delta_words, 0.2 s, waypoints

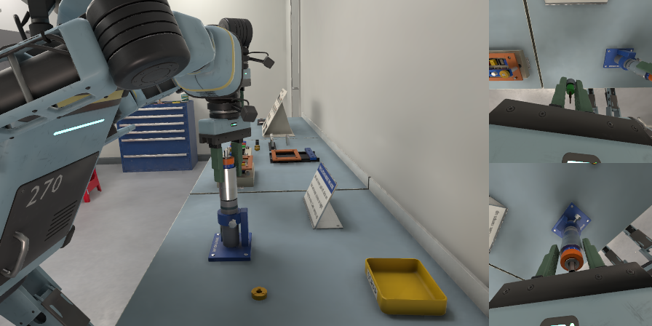R -44 210 740, 0 100 -1, -65 -1 -76, 46. L -21 111 963, -1 100 0, -28 0 -96, 16. Base. Camera 386, -1 25 97, 100 4 0

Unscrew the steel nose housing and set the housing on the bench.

R right 0 tipaway 0 close 40 L right 0 close 16 B500500500
